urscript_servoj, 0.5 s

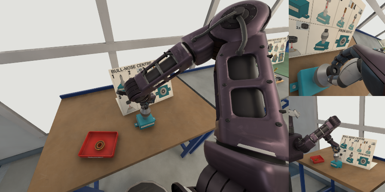R joints 133 29 -136 128 80 -78 138, 440 -154 158, 0 0 -100, 67 -74 0, 23, tips 13 21 104, 21 56 105, 5 57 106, -9 36 47, -18 35 43. Torso joints 617. Base. Camera 130 -32 525, 69 -26 -67, -36 -93 0
servoj([2.3254, 0.5009, -2.3727, 2.2406, 1.4042, -1.3567, 2.4113])
rq_move(182)
set_thumb([0.013, 0.021, 0.104])
set_index([0.021, 0.056, 0.105])
set_middle([0.005, 0.057, 0.106])
set_ring([-0.009, 0.036, 0.047])
set_little([-0.018, 0.035, 0.043])
set_torso([0.617])
set_base([0.000, 0.000, 0.0000])

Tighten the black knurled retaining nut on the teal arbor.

servoj([2.3726, 0.5101, -2.4369, 2.2866, 1.3261, -1.2557, 2.3247])
rq_move(159)
set_thumb([0.013, 0.016, 0.104])
set_index([0.021, 0.061, 0.105])
set_middle([0.005, 0.062, 0.106])
set_torso([0.619])
